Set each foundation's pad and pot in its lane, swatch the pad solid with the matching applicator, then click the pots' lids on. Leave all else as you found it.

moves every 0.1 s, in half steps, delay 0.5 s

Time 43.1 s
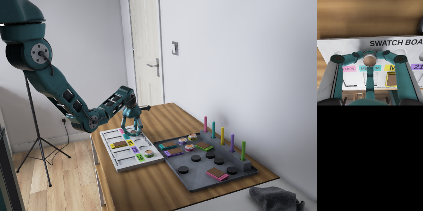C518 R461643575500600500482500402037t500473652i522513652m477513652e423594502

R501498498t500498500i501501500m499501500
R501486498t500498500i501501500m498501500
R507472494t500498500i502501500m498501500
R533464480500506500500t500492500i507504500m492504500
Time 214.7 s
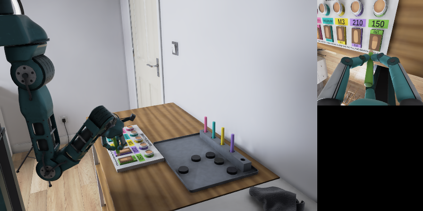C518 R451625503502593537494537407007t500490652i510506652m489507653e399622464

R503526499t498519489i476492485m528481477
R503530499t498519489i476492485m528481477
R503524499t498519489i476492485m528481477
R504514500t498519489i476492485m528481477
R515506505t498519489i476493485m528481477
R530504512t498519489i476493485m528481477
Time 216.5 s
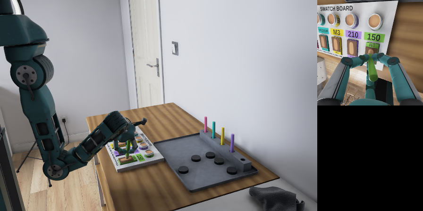C518 R460632506502593538494538408007t500490652i511506652m489507652e401622465

R496474498t498518490i476493485m528482478
R498470499t498518490i476493485m528482478
R500476500t498518490i476493485m528482478
R500486500t498518490i476493485m528482478
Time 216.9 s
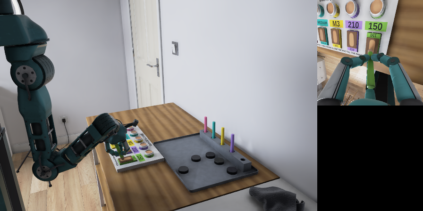C518 R453632504503592538494538408007t500490652i510506652m489507653e395621464

Rt498518490i476493485m528482478
Rt498518489i476493485m528482477
Rt498518489i476493485m528482477
Rt498518489i476493485m528482477
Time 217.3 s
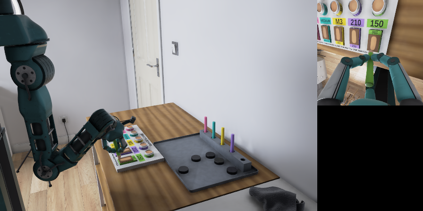C518 R451626503503593538494538408007t500490652i510506652m489507653e398622464

R502498501t498518490i476493485m528482477
R507486503500504500500t498518490i476493485m528482477
R519474507500508500500t498518490i476493485m528482477
R548468511500516500500t498518490i476493485m528482477
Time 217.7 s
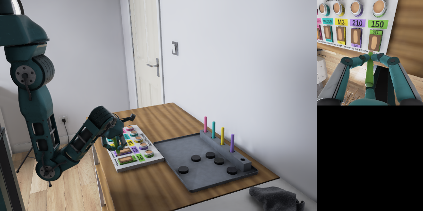C518 R451625503502593537494538407007t500490652i510506652m489507653e399622464

R577468518498524499500t498518490i476493485m528482477
R596472522498530499500t498518490i476493485m528482477
R601478520500530500500t498518490i476494485m528482477
R603482517500530500500t498518490i476494485m528482477
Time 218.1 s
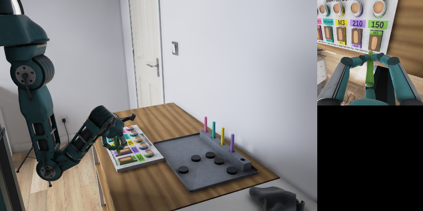C518 R452623503503593537493538408007t500490652i510506652m489507653e402622464

R604484513498530499500t498518490i476494485m528482477
R606486509498528499500t498518490i476494485m528482477
R606486505500528500500t498518490i476494485m528482477
R607486501500530500500t498518490i476494485m528482477
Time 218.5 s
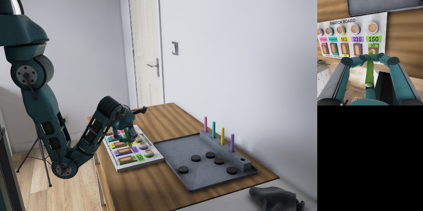C518 R469617507510593535476537410007t500490652i510506652m489507653e418619467

R607486497498530499500t498518490i476494485m528482477
R604486493498528499500t498518490i476494486m528482477
R606486490499528497500t498518490i476494486m528482477
R606486485499528497500t498518490i476494486m528482477
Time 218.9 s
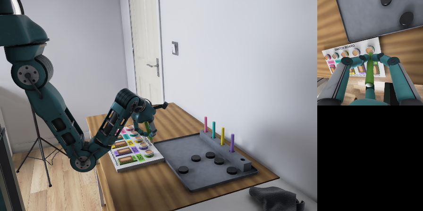C518 R491614510516594532458535416007t500490652i510506652m489507653e433615470

R606486481498528499500t498518490i476494486m528482477
R603486477498528499500t498518490i476494486m528482477
R603488473498528499500t498518490i476494486m528482477
R602488470500528500500t498518490i476494486m528482477
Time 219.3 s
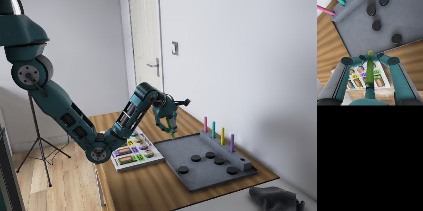C518 R514611509521594527441535427007t500490652i510506652m489507653e446608472

R602486466500528500500t498517490i476494486m528482477
R601486463498528499500t498517490i476494486m528482477
R598488460498526499500t498517490i476494486m528482477
R589490460498524499500t498517490i476494486m528482477
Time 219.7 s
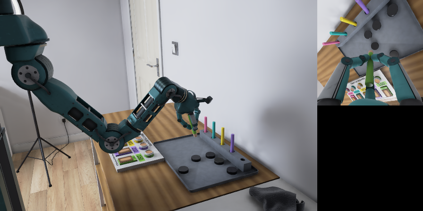C518 R536608505526594522428534440007t500490652i510506652m489507653e458598474

R578490461498522499500t498517490i476494486m528482477
R558492470498518499500t498517490i476494486m528482477
R541496477501512498500t498517490i476495486m528482477
R523500484501508498500t498517491i476495486m528482477
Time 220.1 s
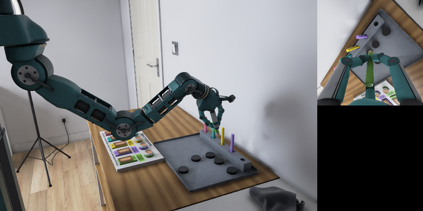C518 R557605498529594516417533455007t500489652i510506652m489507653e470584473

R510500492t498517491i476495486m528482477
R503500497t498517491i476495486m528482477
Rt498517490i476495486m528482477
Rt498517490i476495486m528482477
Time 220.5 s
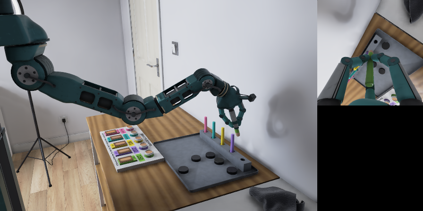C518 R571603492530595512412532466007t500489652i510506652m489507653e476574473

Rt498517490i476495486m528482477
R500502500t497517490i476495486m528482477
R500510500t498517491i476495486m528482477e502510501
R500524500t498517491i476495486m528482477e502524501
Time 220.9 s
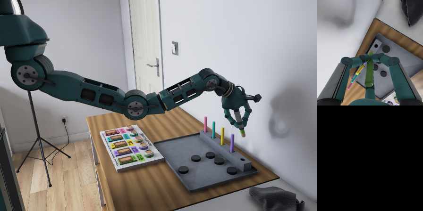C518 R575602490531595511411533469007t500489652i510506652m489506653e477571472

R500540500t498517491i476495486m528482477e500538500
R500552500t498517490i476495486m528481476e499544502
R500548500t498517490i476495486m528481476e499542502
R500540500t498517490i476495486m528482477e500538500
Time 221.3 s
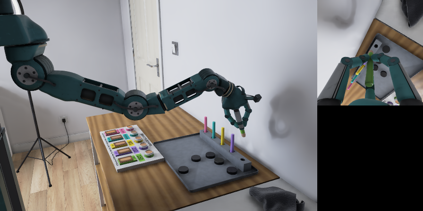C518 R575603490531594511411533469007t500489652i510506652m489506653e477571472

R500536500t498517490i476495486m528482477e502536501
R500538500t498517491i476495486m528482477e500538500
R500538500t498517491i476495486m528482477e500540500
R500538500t498517490i476495486m528481476e502540501
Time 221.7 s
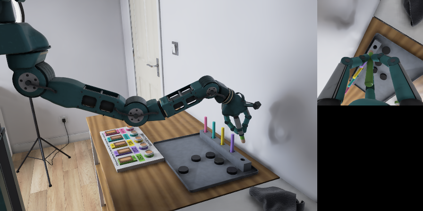C518 R575612490531595511411533469007t500489652i510506652m489506652e477580472

R500532500t498517490i476495486m528481476e502538501
R500518500t498517490i476495486m528481476e502526501
Rt498517490i476495486m528481476
Rt498517490i476495486m528481476
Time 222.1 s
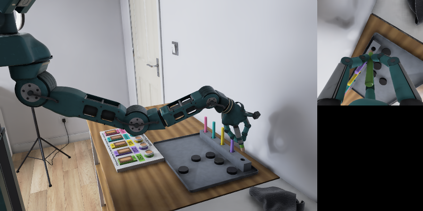C518 R575620490531594511411533469007t500489652i510506652m489506652e477588472

Rt498517491i476495487m528481477
Rt498517491i476495486m528481477
Rt498517491i476495486m528481477
R499502502t498514493i479498489m524483481
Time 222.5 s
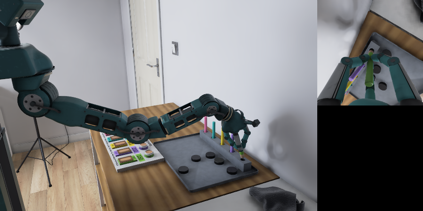C518 R575626490531594511411533469007t500489652i510506652m489506652e478594472

R501504503t498512494i482499491m522485484
R501508503t498511495i484499493m519486486
R501512503t499510495i486500494m518487487
R501518503t499509495i487500494m517487488
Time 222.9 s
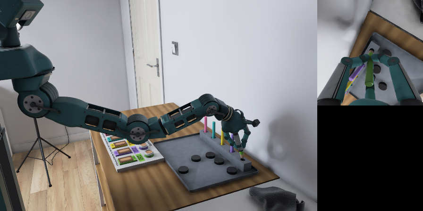C518 R575625490531594511411533469007t500489652i510506652m489506652e478593472

R501520503t499509496i488500495m516488489
R504518502t499508496i488500495m515488490
R509514504t499508496i488500495m515489490
R513510506t499508496i489500495m514489490
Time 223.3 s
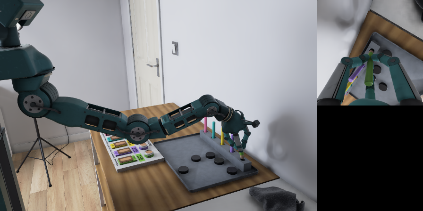C518 R575627490531594511411533469008t500489653i511506652m489507653e477594472

R515510507t499508497i489500496m514489491
R512514503t499508496i489500496m514489491
R508516502498500499500t499508496i490500496m514489491
R502518501t499508496i490500496m514489491
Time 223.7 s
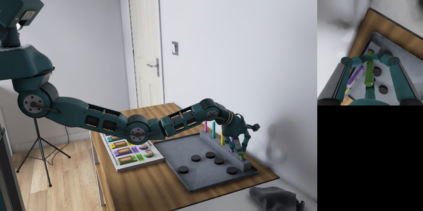C518 R575630491531595511411533469008t500489653i511506652m489507653e477594472

R502518501500500500500t499508496i490500496m514489491
R502516501t499508496i490500497m514489491
Rt499508496i490500497m514489491
R500506500t499508496i490500497m514489492
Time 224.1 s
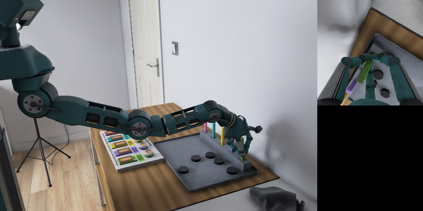C518 R578633492531595510411532469009t500488653i511506652m489507653e479589473

Rt499508496i490500497m513490492
Rt499508496i490500497m513490492
Rt499508495i490500496m513490491
Rt499508496i491499497m513490492
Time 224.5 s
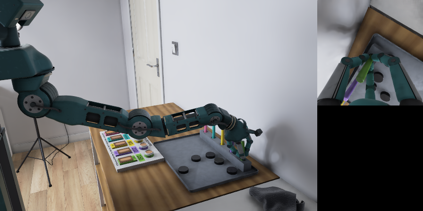C518 R578636492530595510411532469009t500488653i511506652m489507652e479589473

Rt500504498i495500498m506495496
Rt500500501i500500501m500500501
R501506503500498500500t500499500i501501500m499500500
Rt500499500i502501500m499501500
R500496500499500502500t500498499i502501499m498501499
R500478500498502504500t500497500i503502500m497502500
R500450500497502507500t500491499i508504500m492504500
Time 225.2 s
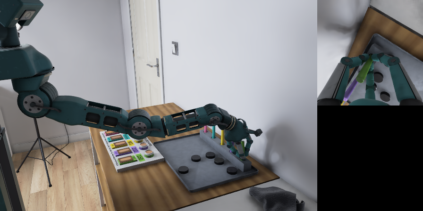C518 R578636492531595510411532469009t500488653i511506652m488507652e479589473

R500426500497500512500t500489499i509505500m492505500
R494414493496498514500i506503500
R484414486495496515500t500496500
R467452471495494515500
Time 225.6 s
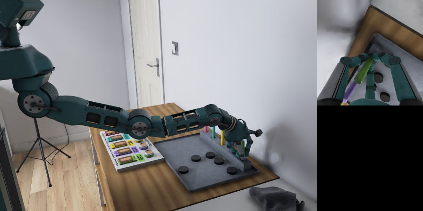C518 R578636492530595510410531468014t500486653i514508652m486508652e480588473

R450504457493492515500
R439552450492490516500
R443566452494490517500
R448570456495490515500
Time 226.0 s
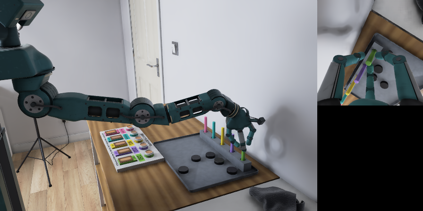C518 R578623492523597508409525468032t500475652i521512652m479512652e483577474

R454566461494492513500
R466556473495494511500
R479544484496496509500
R487530490497496507500
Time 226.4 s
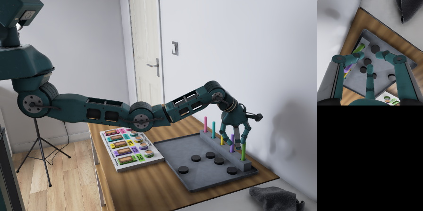C518 R567622482511599504409512461034t500474652i521512652m478513652e480587469

R494518495
hold
R500502500
hold
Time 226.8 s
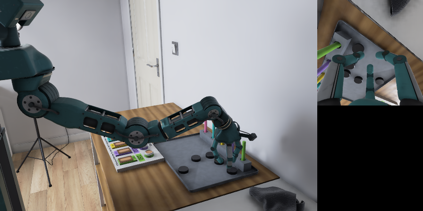C518 R558634475503600501410503456034t500474652i521512652m478513652e477595466

hold
R502498501t500499500i501501500
R502490501t500494500i506504500m495503500
R501484498t500488500i511506500m490506500
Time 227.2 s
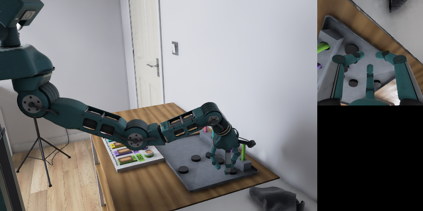C518 R557638474500600500411500454034t500474652i521512652m478513652e477596465

R501492498500502500500t500484500i514508500m486508500
R501504498t500483500i516509500m484509500
R502510501t500482500i516510500m483510500
R500510500t500482500i517510500m483510500
Rt500482500i517510500m483510500
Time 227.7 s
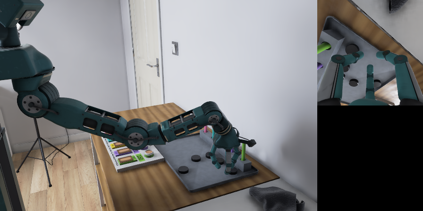C518 R557637474500600500411500455040t500471653i524514652m476514652e477595465

Rt500485500i514508500m486508500
hold
hold
hold
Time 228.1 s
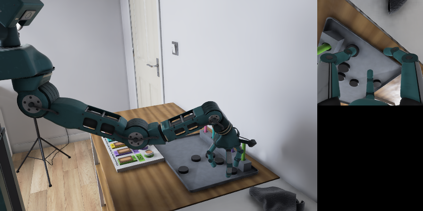C518 R557638474500600500411500455089t500447653i545526652m455526653e477595465

R500504500
R502508501
R502516501
R503520499
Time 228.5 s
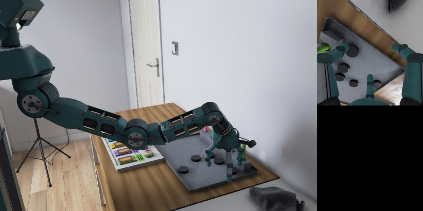C518 R557638474500600500411500455119t500432653i558534652m441534653e477595465

R500524500
R500522500
R500516500
R500508500501498498500
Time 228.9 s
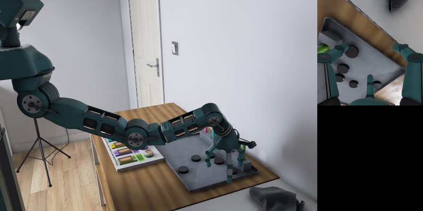C518 R557639474500600500411500455119t500432653i559534652m441534653e477595465

R496502500
R489500504500500500500
R482500509
R476500513
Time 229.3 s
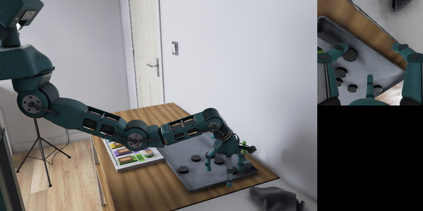C518 R557644474500600500411500455119t500432653i559534652m441534653e477596465

R472500513
R470500513
R473500512
R475500511
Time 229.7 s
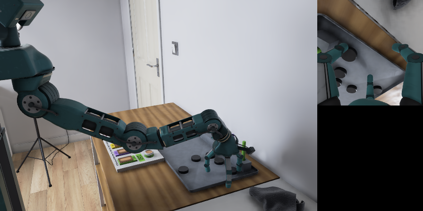C518 R555645475500600500411500455119t500432653i559534652m441534653e475600466

R483500508
R491500505
hold
hold
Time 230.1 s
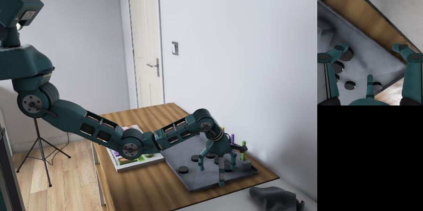C518 R550645477500600500411500455119t500432653i559534652m441534653e471607467

R500500500
hold
hold
R500490500e500490500
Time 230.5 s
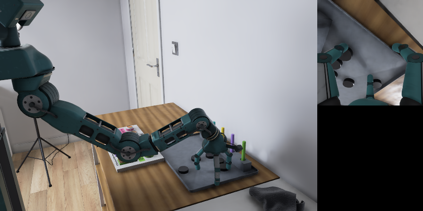C518 R547645478500600500411500455120t500432653i559534652m441534653e469609468

R500474500e500476500
R500462500e500464500
R500466500e500464500
R500478500e500476500
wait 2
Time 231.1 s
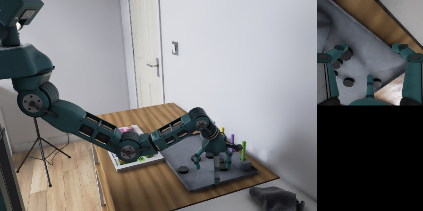C518 R547643478500600500411500455120t500432653i559534652m441534653e469608468

hold
hold
R501494512500496500500
R503492526500492500500
